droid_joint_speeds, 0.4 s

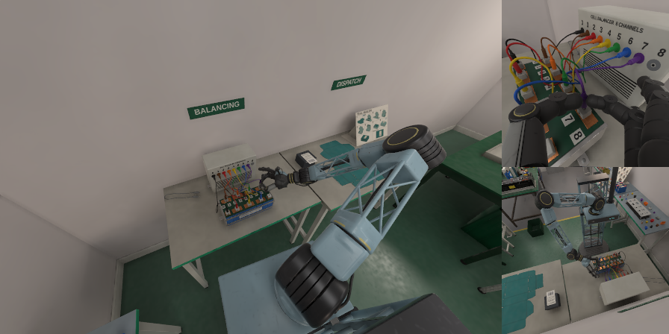R joints 71 64 42 117 48 37 -57, 628 -99 155, 45 80 -40, 86 -51 -4, 4, tips 0 -16 158, 30 94 176, 0 11 160, -30 94 176. Torso joints 602. Camera 17 176 956, 67 -23 -71, -33 -94 0

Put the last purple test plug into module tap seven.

[-0.01, 0.03, -0.01, -0.01, 0.00, -0.01, -0.01, 1.00, 0.000, 0.015, -0.012, 0.000, 0.000, 0.000, 0.000, -0.023, -0.021, 0.000, 0.000, 0.000, 0.000]
